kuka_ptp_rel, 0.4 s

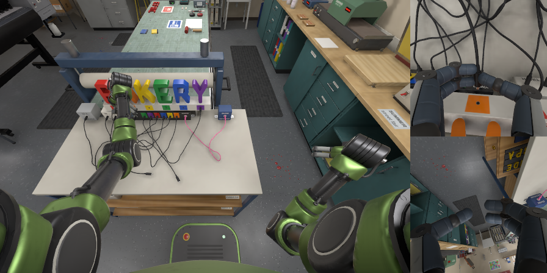R joints 43 7 134 -11 -104 -120, 423 -490 173, 49 12 -86, 11 98 19, 18, tips 0 -18 130, 12 17 130, -12 17 130. L joints 14 45 62 -35 -95 -114, 696 421 108, -2 -7 -100, 5 100 -7, 2, tips 0 8 125, 12 -11 130, -12 -11 131. Torso joints 585. Base. Head 0 55. Camera 106 -5 760, 57 0 -82, 0 -100 0

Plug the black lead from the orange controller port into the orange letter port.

R: PTP_REL {A1 0.33, A2 0.10, A3 -0.38, A4 0.30, A5 0.21, A6 -0.10}
R: GRIP(18.0)
L: PTP_REL {A1 -0.22, A2 -0.08, A3 0.29, A4 -0.19, A5 -0.25, A6 0.04}
L: GRIP(0.0)
SET_base({forward -0.1, left 0.8, turn_left 0.03})
